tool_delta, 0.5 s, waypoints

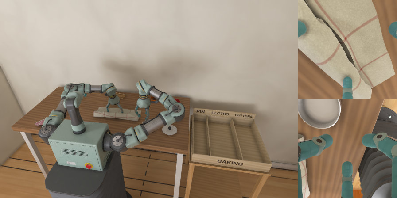R -52 839 1054, 0 100 -1, -51 -1 -86, 49, tips 0 -32 146, 28 16 147, -28 16 146. L -302 962 1316, 4 97 25, 17 -25 95, 125, tips 0 70 146, 61 -35 147, -62 -35 146. Base. Camera 1880, -1 55 83, 100 2 0

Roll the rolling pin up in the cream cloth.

R500500500501501501500t500500500i500500500m500500500 L500515511499500500497t500500500i497500501m503501501 B500500500
